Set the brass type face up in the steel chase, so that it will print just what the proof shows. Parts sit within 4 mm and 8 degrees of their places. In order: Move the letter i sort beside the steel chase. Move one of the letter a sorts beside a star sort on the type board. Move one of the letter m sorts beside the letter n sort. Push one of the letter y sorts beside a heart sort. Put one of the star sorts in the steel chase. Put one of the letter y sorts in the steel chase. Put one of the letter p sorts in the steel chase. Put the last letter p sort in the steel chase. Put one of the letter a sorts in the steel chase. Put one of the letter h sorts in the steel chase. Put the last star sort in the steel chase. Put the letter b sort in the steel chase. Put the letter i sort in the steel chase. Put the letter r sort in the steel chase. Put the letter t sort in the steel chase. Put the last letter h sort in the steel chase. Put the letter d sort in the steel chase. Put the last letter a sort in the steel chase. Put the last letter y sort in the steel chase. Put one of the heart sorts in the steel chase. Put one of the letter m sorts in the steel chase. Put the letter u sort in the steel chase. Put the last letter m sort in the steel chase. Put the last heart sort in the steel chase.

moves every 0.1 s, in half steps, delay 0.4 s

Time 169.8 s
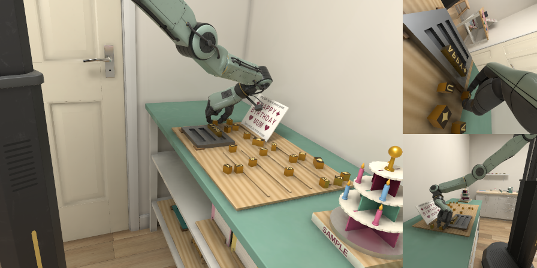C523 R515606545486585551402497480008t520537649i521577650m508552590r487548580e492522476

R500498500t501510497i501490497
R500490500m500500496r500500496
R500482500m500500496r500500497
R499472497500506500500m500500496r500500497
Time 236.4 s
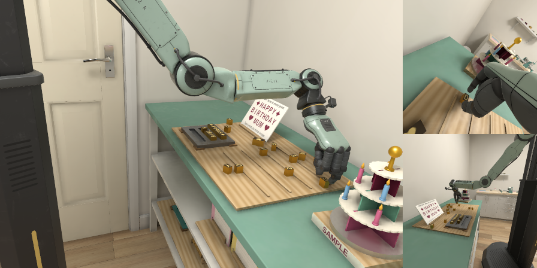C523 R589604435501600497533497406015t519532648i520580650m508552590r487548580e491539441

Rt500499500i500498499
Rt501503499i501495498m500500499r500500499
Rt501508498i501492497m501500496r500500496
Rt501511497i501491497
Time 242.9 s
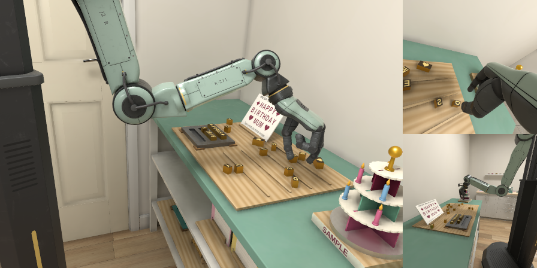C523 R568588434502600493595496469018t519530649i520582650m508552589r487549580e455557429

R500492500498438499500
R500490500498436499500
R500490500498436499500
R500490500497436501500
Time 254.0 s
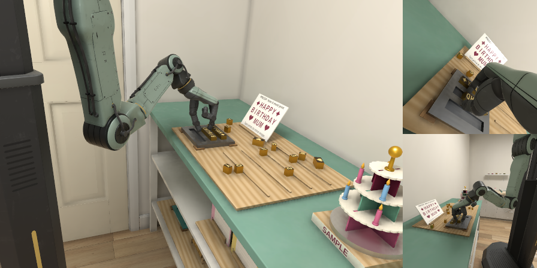C523 R504603517510599489593494535013t520534649i521577650m509555576r487552568e437579436

hold
R500488500
R502474501500502500500
R510460511500512500500m500500502r500499502
R520456524502524501500t500498500i500502501m500498505r500498505
R535470544505542502500t500496500i500504501m500496506r500499506
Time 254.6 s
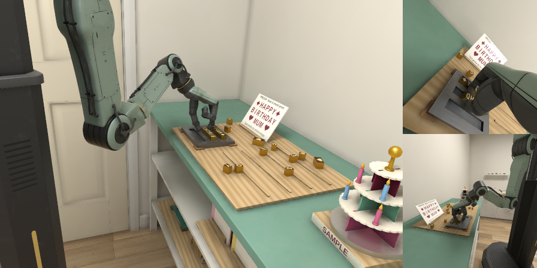C523 R503603517510599489593494535013t520534649i520578650m509554577r487552568e437579436

R546488558505556502500m499499507r500499506
R549496562506562501500t500498500r500499506
R547500561507560499500m499501505r500498505
R543500555507554499500m500500503
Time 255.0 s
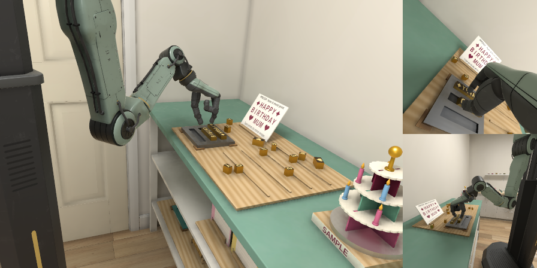C523 R506595521508599489597495522014t520533649i520579650m509553580r487550572e442576449

R540500548507550499500m500500503
R537502545505548498500m500500502
R533502543505542498500
R530504540505538498500
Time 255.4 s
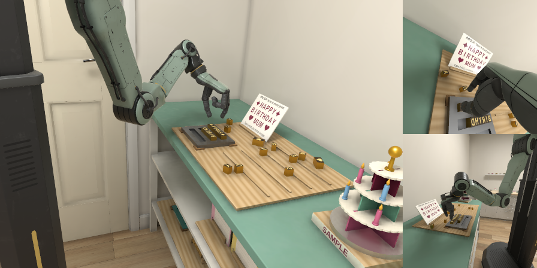C523 R517594534503600492597495476018t519531649i521582651m508552587r487549579e452566471

R528506535505536498500
R525514531503530497500
R522520525503522497500
R513520515503512499500
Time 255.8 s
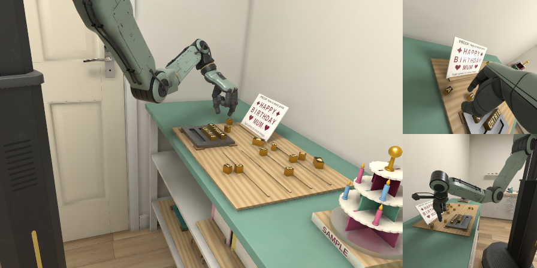C523 R525595545501600495583496444018t519530649i521582651m508552589r487548579e461554486

R505516504
R499510502
R500504500500500500500
hold
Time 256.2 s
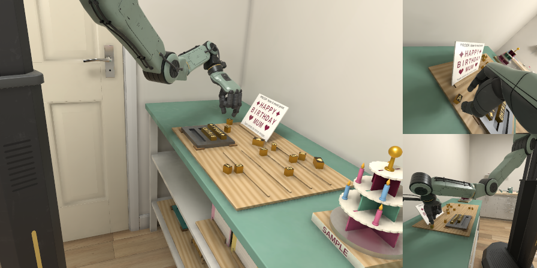C523 R530598551502600497569496428018t519530649i521582651m508552589r487548579e466543495

R500500500
hold
hold
R501508503501502498500t500501500i499499500
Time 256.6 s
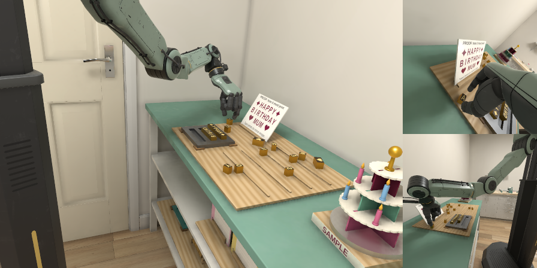C523 R530600551502600497568496427018t519530649i521582651m508552589r487548579e466542496

R502516505t500502500i500497500
R502522505t500504499i500495499
R503522503t500508499i501491498m500500497r500500497
R502516501t500503500i500496500m500500501r500500501
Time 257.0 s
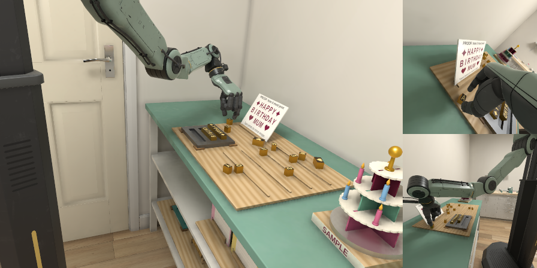C523 R530601552503600497568496427017t519531649i520582651m508552589r487548579e466542496

R502508501t500503500i500496500r500500501
Rt500498500i500501500
Rt501505499i501495499m500501499r500500499
Rt501508498i501492498m500499496r500500496
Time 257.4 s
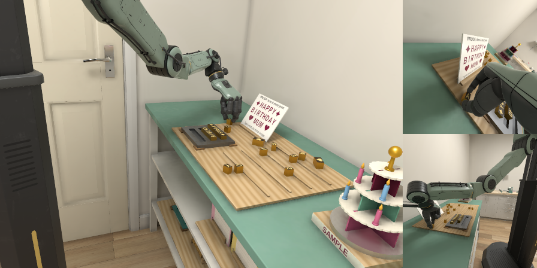C523 R531605552503600497568496427008t520536648i521576650m508552587r487548578e467541497

Rt501510498i501491498m500500496
Ri501491498m500500496r500500496
Rm500500496r500500497
R500498500m500500496r500500497
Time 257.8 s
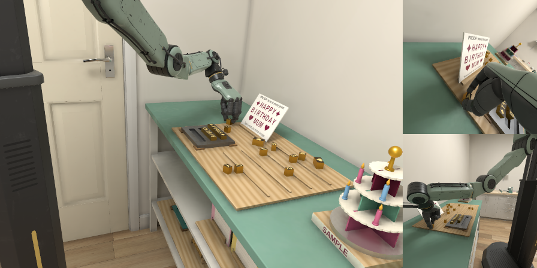C523 R531606553503600497568496427007t520537648i521574650m508552588r487548578e467541497

R500488500t500509498m500500496r500500497
R498474499i501492497m500500496r500501497
R494456493500494500500
R489446486500486500500m500500496r500501497
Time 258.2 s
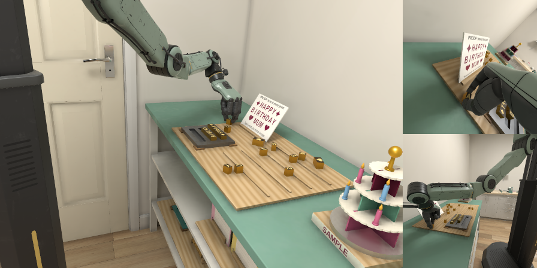C523 R531606553503600497568496427007t520537648i521573650m508552583r487548574e467541497

R480460480498478499500
R475478473499470497500
R474488471499468497500t501509498m500502498r500501498
R471492467497464497500
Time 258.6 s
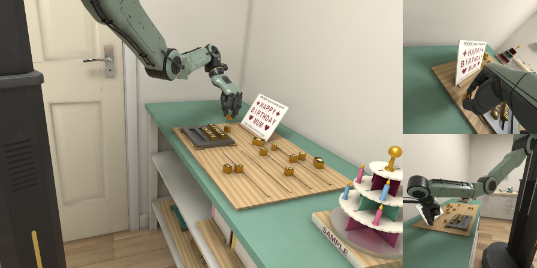C523 R529597551503600498572496430006t519537648i521573650m508552579r487550571e465545494

R466496463497460497500
R461498460497456497500
R460498458497454497500
R457500454497450497500
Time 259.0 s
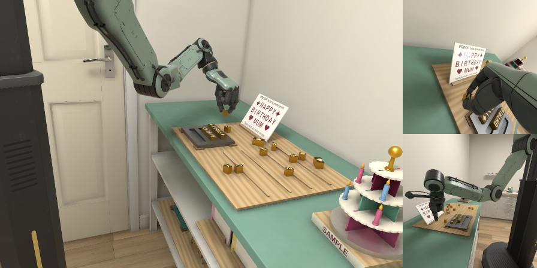C523 R525593546505600498584495447007t519537648i521574650m508553576r487550568e459555485

R456500452499448497500
R453498448500444496500
R450500445500442496500
R454514451500448496500
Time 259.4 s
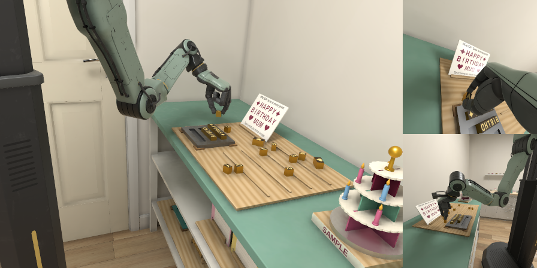C523 R515593535509600499598491484007t519537648i521574650m508554575r487551568e448571463

R465530460502458496500
R480536476501474498500
R493534492
R500524500
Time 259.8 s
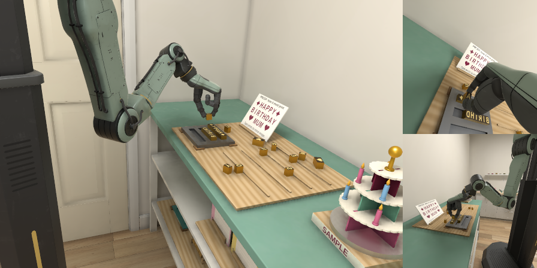C523 R505594524512599503596487526007t519537648i521574650m508554575r487551568e438578440

R500512500
R500504500
hold
hold
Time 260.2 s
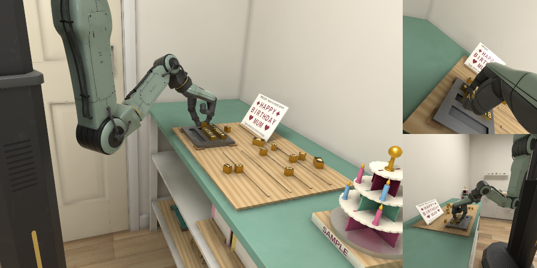C523 R502600521513599505592486537007t519537648i521574650m508554575r487551568e434579431

R502502501501506503500t502509498i501492498r500501500
R502502501502512505500
R500504500501508503500
R498504499
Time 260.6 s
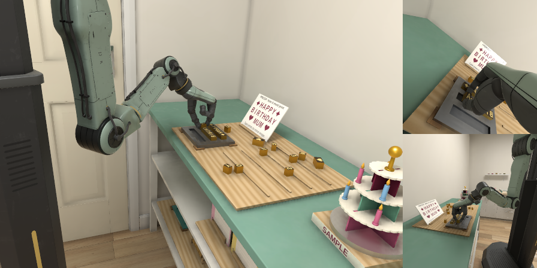C523 R502601521513599505592486537007t519537648i521574650m508554575r487551568e434579431

R498502499
R498502499
R500504500498500504500
R503504499496500509500
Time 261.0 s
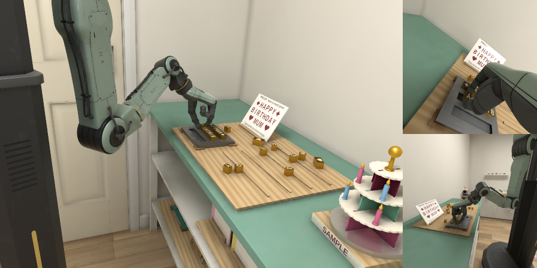C523 R502602521511599505594488532007t520538648i521574650m508554575r487552568e435579431

R505502498496500509500
R503502497497500507500
hold
R500500500
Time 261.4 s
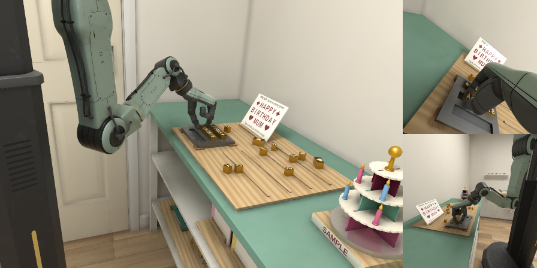C523 R502603521508600504594491532007t520538648i521574650m508554575r487552568e435579433

hold
hold
Rt501506498i501493498
Rt500502499i500498499
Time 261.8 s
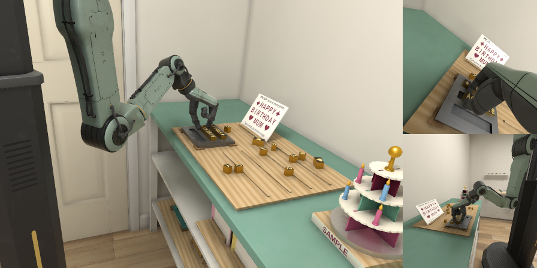C523 R502603521505600502595495532007t520538648i521574650m508554575r487552568e436579434

Rt500499500i500501500
hold
Rt500499500i500501500
R499498497t500499500i500501500
hold
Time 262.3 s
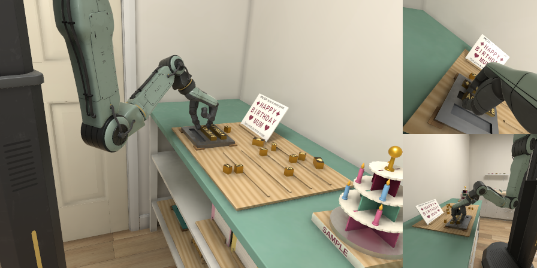C523 R502603521505600502595495532008t520537648i521574650m508554575r487552568e436579434

R498498499
hold
hold
hold
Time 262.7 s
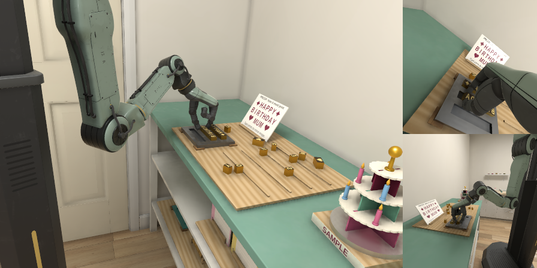C523 R502603521505600502595495532011t520536648i521577650m508554575r487552568e436579434

R500488500
R502474496500502500500
R505462480500508500500t500499500m500500501r500499501
R508458458500518500500t500498500i499502500m500499506r500498506
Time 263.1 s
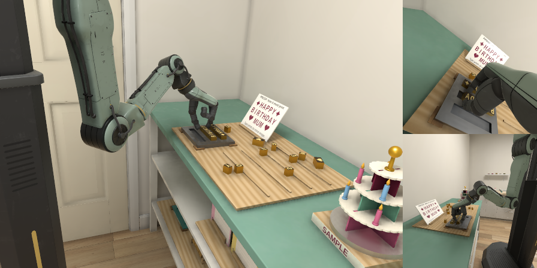C523 R502603521505600502595495532011t519536648i521577650m508554575r487552568e436579434

R516470426499532502500t500495500i499504500m500499505
R524486399499544502500i499504500m500499509r500499507
R526498389499548502500m500500503r500499506
R525502386497550501500i500501500m500500503r500499506
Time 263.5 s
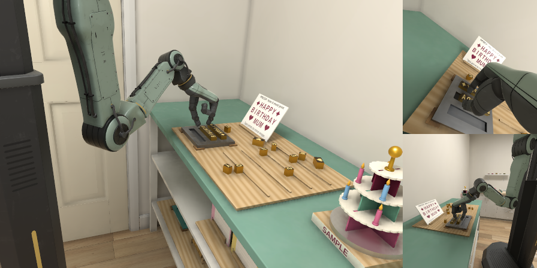C523 R503598519505600502595495529011t519536648i521577650m508554576r487551568e437579435

R525504386498550499500m500500503
R525502386498550499500m500500503
R525502386497550501500
R525504386497550501500m500500503
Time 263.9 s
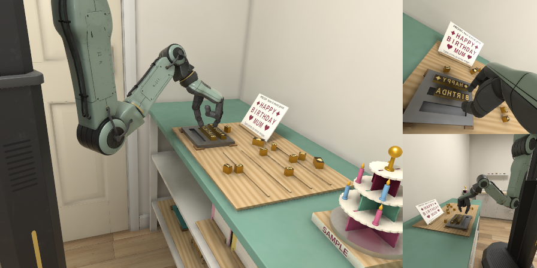C523 R508594496504600501600496495017t519531648i520582650m508553584r487549577e434580428

R525506386496550500500
R525506391496548500500
R523514410497540501500m499500502
R518524436498530499500
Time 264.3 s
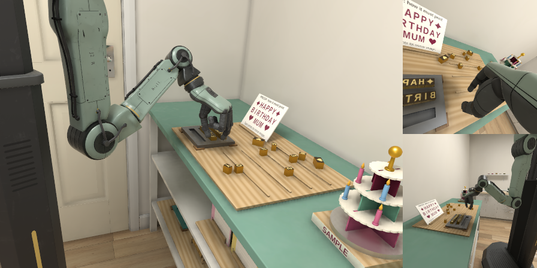C523 R513594471503600500591497459017t519531648i520582650m508553586r487548580e430580424

R509524465496518498500
R504520486
R502512496498502499500
hold
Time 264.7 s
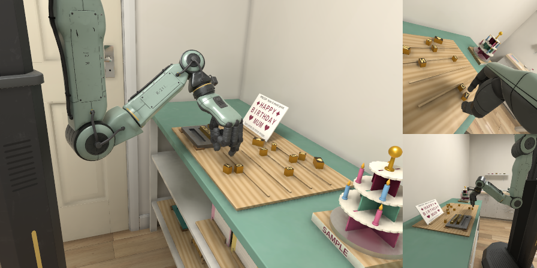C523 R519596449502600499573498432017t519531648i520582650m508552589r487548580e429580423

hold
hold
R504510502t500501500i500498500
R507520503500502500500t500505499i500494499m500500498r500500498
